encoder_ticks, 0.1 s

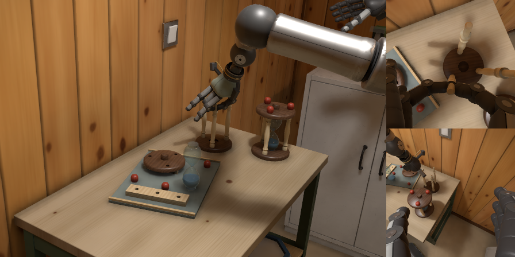R joints 98 78 -55 139 -66 5 -155, 487 -198 1271, 67 50 -54, 66 -73 15, 126, tips 0 -75 145, 23 74 147, 0 74 147, -23 74 147. L joints 104 32 -113 91 -60 -9 -133, 678 174 986, 43 -2 -90, -19 -98 -7, 5, tips 0 13 126, 23 -86 142, 0 -9 129, -23 -78 144. Torso joints 756. Base. Camera -293 1260 1558, 64 -65 -40, -70 -71 5
3159,2937,1423,3631,1298,2106,282,126,0,-75,145,23,74,147,0,74,147,-23,74,147,3234,2409,765,3083,1360,1941,533,5,0,13,126,23,-86,142,0,-9,129,-23,-78,144,756,0,0,2048

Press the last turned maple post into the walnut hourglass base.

3162,2936,1425,3631,1295,2109,284,126,0,-75,145,23,74,147,0,74,147,-23,74,147,3243,2405,750,3086,1361,1950,539,0,0,-2,117,23,-86,142,0,19,109,-23,-78,145,755,0,0,2048
